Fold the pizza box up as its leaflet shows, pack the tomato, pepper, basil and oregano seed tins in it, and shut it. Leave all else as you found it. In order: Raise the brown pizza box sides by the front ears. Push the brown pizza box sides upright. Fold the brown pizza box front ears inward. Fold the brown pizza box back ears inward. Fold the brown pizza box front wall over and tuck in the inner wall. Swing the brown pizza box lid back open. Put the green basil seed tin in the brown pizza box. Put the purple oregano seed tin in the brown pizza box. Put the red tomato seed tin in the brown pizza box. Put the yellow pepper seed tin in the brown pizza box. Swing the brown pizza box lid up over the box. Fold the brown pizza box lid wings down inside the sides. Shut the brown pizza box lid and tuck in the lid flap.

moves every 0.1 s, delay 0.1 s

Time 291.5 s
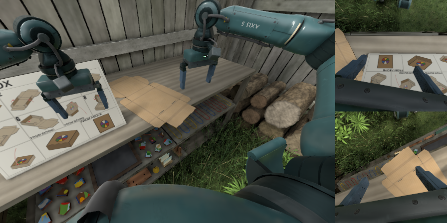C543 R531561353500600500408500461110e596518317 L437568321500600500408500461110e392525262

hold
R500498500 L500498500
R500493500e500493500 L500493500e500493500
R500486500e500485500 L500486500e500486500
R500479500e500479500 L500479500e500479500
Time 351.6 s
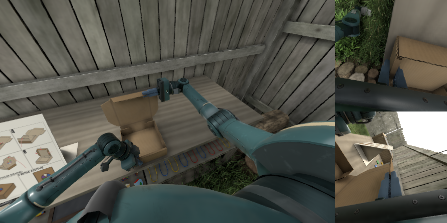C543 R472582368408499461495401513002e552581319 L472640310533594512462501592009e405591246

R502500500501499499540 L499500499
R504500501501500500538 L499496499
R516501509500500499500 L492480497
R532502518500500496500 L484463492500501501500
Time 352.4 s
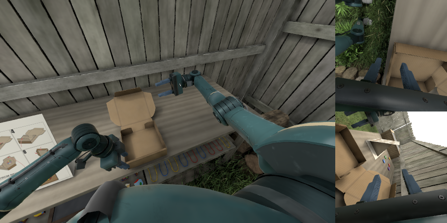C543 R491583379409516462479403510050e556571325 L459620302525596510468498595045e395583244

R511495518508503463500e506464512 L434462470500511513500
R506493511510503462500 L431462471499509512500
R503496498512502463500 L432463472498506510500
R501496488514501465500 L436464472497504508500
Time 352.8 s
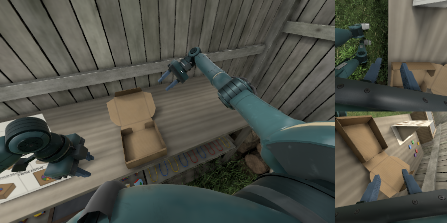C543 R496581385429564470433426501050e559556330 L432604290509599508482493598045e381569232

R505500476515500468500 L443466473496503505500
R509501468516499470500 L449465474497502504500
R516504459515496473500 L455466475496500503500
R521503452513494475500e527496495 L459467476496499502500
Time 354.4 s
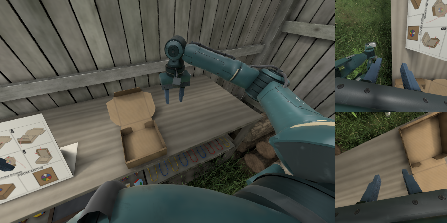C543 R509582353500600500403500476050e578547328 L399582273500600500485500599045e372549207

B495511491
B494513489
R500500500 B493515487
B491517485
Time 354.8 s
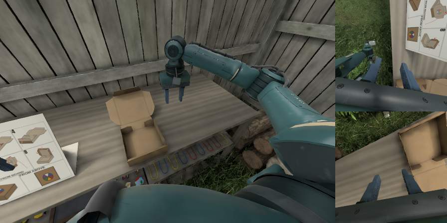C543 R509582353500600500403500476050e578547329 L399582273500600500485500599045e372549207

L500500499 B491519484
B490521482
B489522480
B488524478
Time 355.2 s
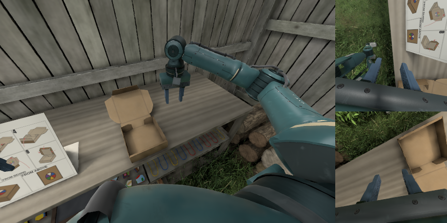C543 R509582353500600500403500476050e578547330 L399582273500600500485500599045e372549207

B487526477
B487529475
B486530474
B485531472
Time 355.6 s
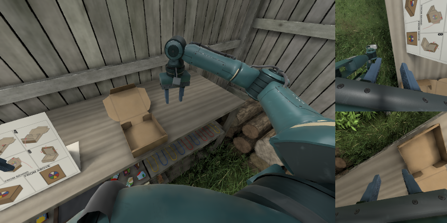C543 R509582353500600500403500476050e578547330 L399582273500600500485500599045e373549207

B484533471
B484534471
B483536469
B483537468
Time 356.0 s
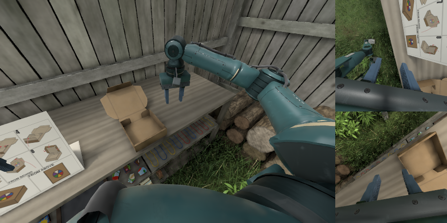C543 R509582353500600500403500476050e578547330 L399582273500600500485500599045e373549207

B482537467
B482538466
B481540465
B481541465
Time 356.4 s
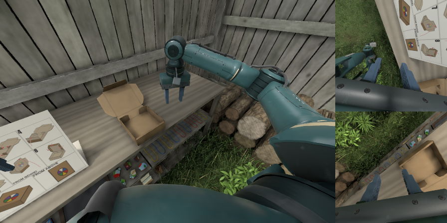C543 R509582353500600500403500476050e578547331 L399582273500600500485500599045e373549207

B481541464
B481542463
B480542463
B480543463
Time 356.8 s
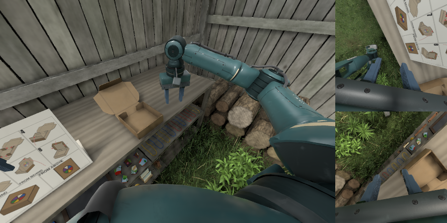C543 R509582353500600500403500476050e578547331 L399582273500600500485500599045e373549207

B480542463
B480543462
B480543462
B480543463
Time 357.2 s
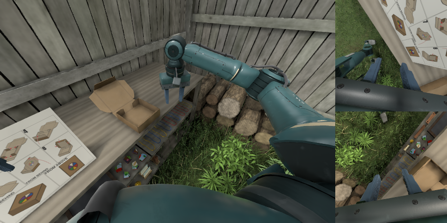C543 R509582353500600500403500476050e578547331 L399582273500600500485500599045e373549207

B480543463
B480543463
B480542463
B480542464
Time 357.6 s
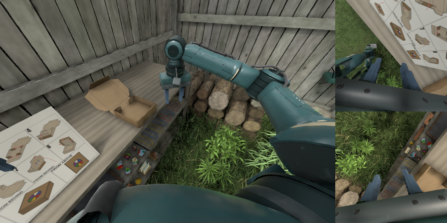C543 R509582353500600500403500476050e578547331 L399582273500600500485500599045e373549207

B481541464
B481541464
B482539465
B482539466
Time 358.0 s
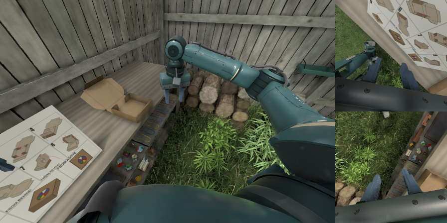C543 R509582353500600500403500476050e578547331 L399582273500600500485500599045e373549207

B482537468
B482537468
B483535469
B484534470
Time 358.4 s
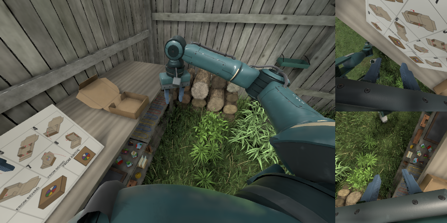C543 R509582353500600500403500476050e578547331 L399582273500600500485500599045e373549207

B485533472
B486531473
B486529474
B486528475
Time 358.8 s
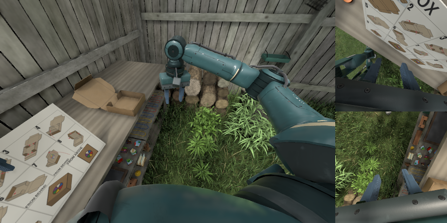C543 R509582353500600500403500476050e578547330 L399582273500600500485500599045e373549207

B487526477
B488525479
B489522481
B490521482
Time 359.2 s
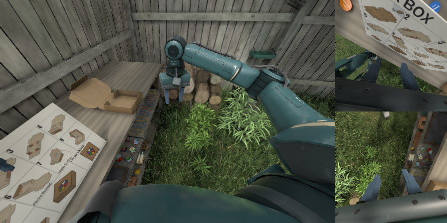C543 R509582353500600500403500476050e578547330 L399582273500600500485500599045e373549207

B491519483
B492517485
B493514487
B494512489
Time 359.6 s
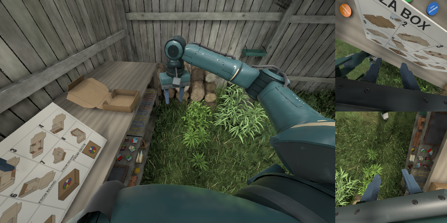C543 R509582353500600500403500476050e578547329 L399582273500600500485500599045e372549207

B495510491
B496509492
B497507494
B498504496
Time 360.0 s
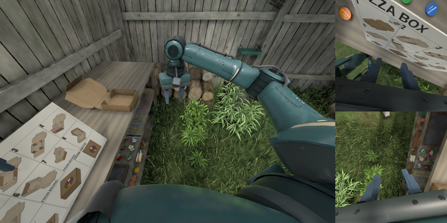C543 R509582353500600500403500476050e578547329 L399582273500600500485500599045e372549207

B499502498
hold
hold
L484488500504495498533
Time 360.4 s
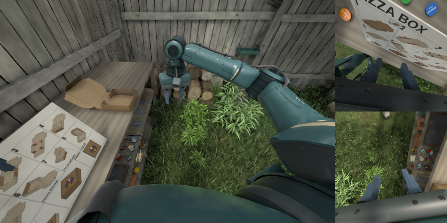C543 R509582353500600500403500476050e578547328 L399582273500600500485500599045e371549207

L467475500508489495500
L454468498510485493500
L447470496510483492500
L441481493508481491500
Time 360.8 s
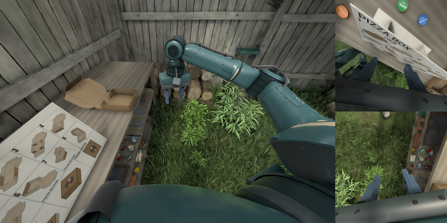C543 R509582353500600500403500476050e578547328 L385572273507599511469491595068e372544198

L437495490507479489500
L437516488506478488500
L443537487504479487500
L457555489503482488500
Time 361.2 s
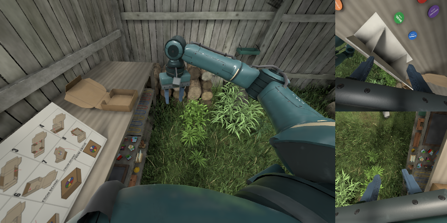C543 R509582353500600500403500476050e578547328 L359574269518595524440491580078e374539187

L468566492503484489500
L478573493504484491500
L486573495504484493500
L492569496503485495500
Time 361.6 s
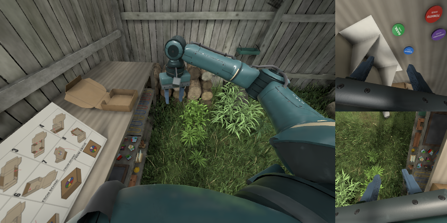C543 R509582353500600500403500476050e578547328 L347601265525590534422498563078e375539185

L496565499503486496500
L498561503502488498500
L498551505501491499500
L500530504
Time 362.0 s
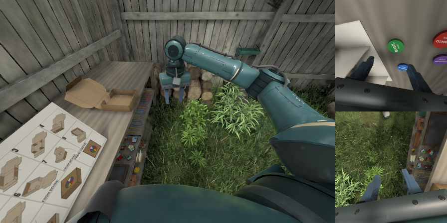C543 R509582353500600500403500476050e578547328 L345627265523588542412500547078e374545188

L501511501
hold
hold
L500507503500499500500
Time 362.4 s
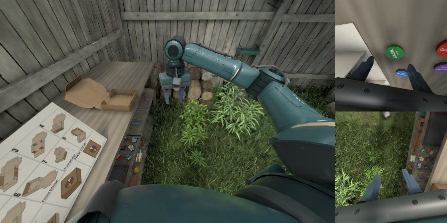C543 R509582353500600500403500476050e578547328 L345632266522588543411500545078e374549190

L499515505
L500521508501498500500e499511511
L501522508e499512512
L502520509
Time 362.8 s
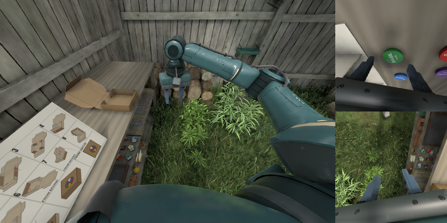C543 R509582353500600500403500476050e578547328 L345638268521587544410500543078e374552192

L503517507
L502510505
L501504502
hold
